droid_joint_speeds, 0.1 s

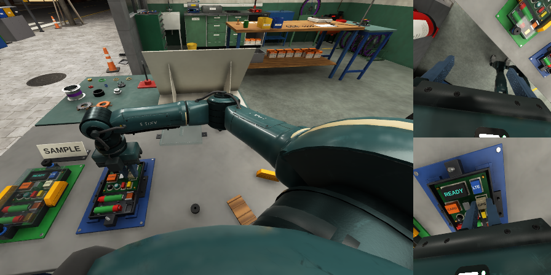R joints 75 15 -82 86 -105 94 100, 466 -16 47, -1 -1 -100, -51 -86 1, 19. L joints -24 119 26 97 116 -86 19, 421 416 237, 0 0 -100, 0 -100 0, 110. Torso joints 397. Base. Head -37 44. Camera 95 -49 479, 58 -43 -69, -60 -80 0

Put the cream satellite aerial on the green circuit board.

[-0.04, -0.01, -0.03, -0.02, -0.04, -0.04, 0.00, 1.00, 0.00, 0.00, 0.00, -0.01, 0.00, 0.00, -0.01, 0.00, 0.000, 0.000, 0.000, 0.00, 0.00, 0.00]
